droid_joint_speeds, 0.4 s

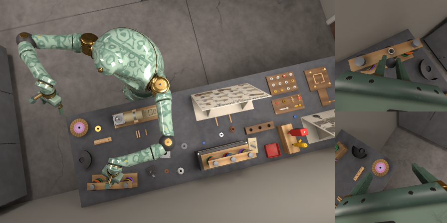R joints 129 54 -93 122 117 -104 -79, 508 -220 272, 54 0 -84, 0 -100 0, 110. L joints 108 45 -89 86 88 -80 -109, 695 281 200, 64 3 -77, 5 -100 0, 26. Torso joints 261. Base. Camera 300 417 1405, -11 -6 -99, -53 85 1

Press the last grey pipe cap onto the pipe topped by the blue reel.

[0.00, -0.01, 0.00, 0.00, 0.00, 0.00, 0.00, 0.00, -0.01, -0.04, -0.06, -0.11, -0.10, 0.21, -0.10, 1.00, 0.001, 0.000, 0.000, 0.000]
